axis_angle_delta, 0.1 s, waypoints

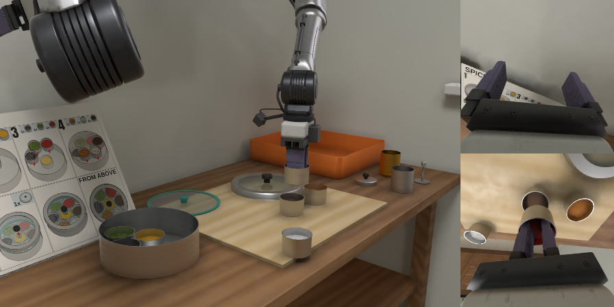R -67 -354 129, 0 0 -100, 25 -97 0, 17. L 281 80 441, 95 15 -27, 18 -98 12, 94. Base. Camera -601 572 429, 60 -76 -25, -79 -62 0

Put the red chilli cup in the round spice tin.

right position: 1.5 2.8 0.0; rotation: 0.02 -0.13 -0.99 1.1; gripper: 1.9
left position: 0.0 0.0 0.0; rotation: 0.95 0.15 -0.29 0.2
base: 0.0 0.0 0.0
